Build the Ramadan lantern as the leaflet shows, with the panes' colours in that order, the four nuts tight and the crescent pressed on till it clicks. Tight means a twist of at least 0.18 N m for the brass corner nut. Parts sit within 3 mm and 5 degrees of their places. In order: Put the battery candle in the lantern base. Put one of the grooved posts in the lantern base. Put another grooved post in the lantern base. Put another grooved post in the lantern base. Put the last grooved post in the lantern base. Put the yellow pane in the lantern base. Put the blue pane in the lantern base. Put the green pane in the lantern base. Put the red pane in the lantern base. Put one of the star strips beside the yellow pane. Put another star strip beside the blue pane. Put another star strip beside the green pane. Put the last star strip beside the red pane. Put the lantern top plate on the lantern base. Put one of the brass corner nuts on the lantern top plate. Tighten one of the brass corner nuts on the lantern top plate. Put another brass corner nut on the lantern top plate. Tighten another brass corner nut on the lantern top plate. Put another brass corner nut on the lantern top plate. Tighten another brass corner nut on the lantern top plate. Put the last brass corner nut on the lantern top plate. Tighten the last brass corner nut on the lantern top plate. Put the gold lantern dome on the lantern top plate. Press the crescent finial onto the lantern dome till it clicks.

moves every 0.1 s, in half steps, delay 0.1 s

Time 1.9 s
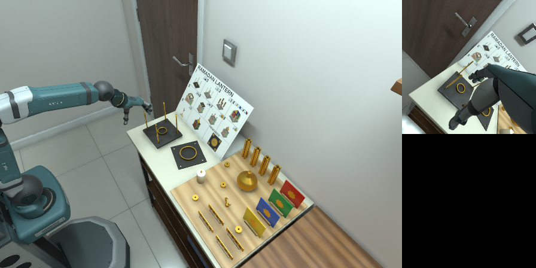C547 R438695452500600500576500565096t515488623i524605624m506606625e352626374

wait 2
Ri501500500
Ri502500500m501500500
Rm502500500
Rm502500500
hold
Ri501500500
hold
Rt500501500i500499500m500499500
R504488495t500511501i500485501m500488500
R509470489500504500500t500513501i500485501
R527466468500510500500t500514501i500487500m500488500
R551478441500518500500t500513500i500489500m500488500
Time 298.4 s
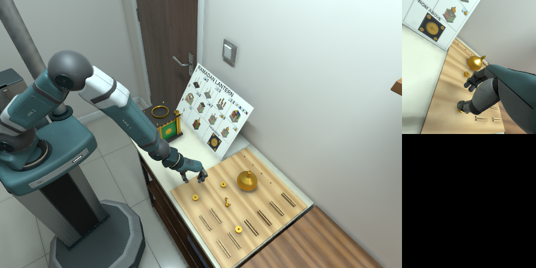C547 R504717380504599488599498516036t516521624i524572625m506572625e427588379

R509542453492498501500
R503532479
R501516493
hold
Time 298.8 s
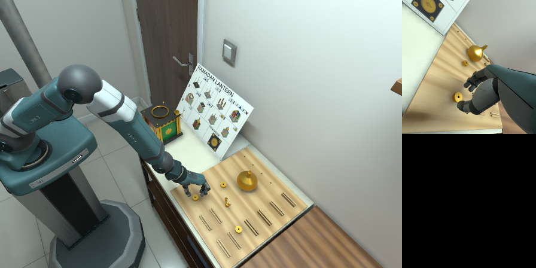C547 R506724372503599483599500517036t516521624i524572625m506572625e432595375

hold
hold
R500518500
R500536500
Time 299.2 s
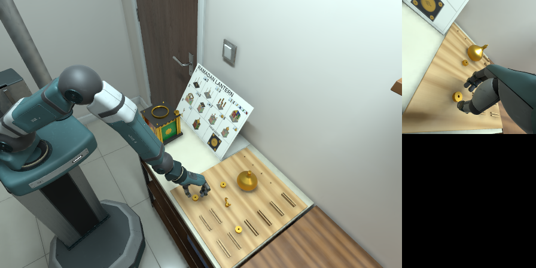C547 R506724372503598483599500517036t516521624i524572625m506572625e432595374

R500540500
R500532500
R498518499
hold
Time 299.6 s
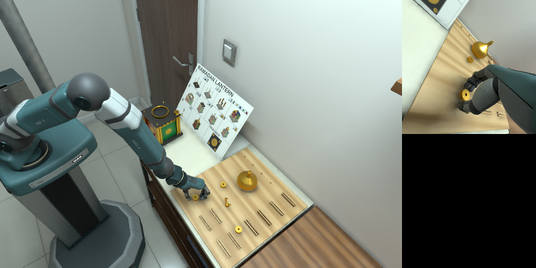C547 R506732372503599483599500517035t516521624i524571625m506572625e436600374

R498504499
hold
Rt500505500i500496500m500495500
hold
Ri500495500m500495500
Rt500504500i500495500m500495500
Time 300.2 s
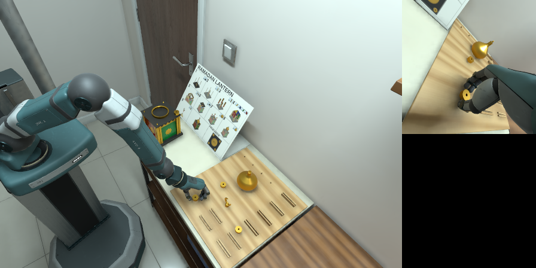C547 R506732372504598483599499517030t516525624i524570625m506568625e436601374

Rt499504500i500494500m500495500
Rt499504500i500494500m500495500
Rt500504500i500493500m500495500
Rt500499500i500493500m500500499
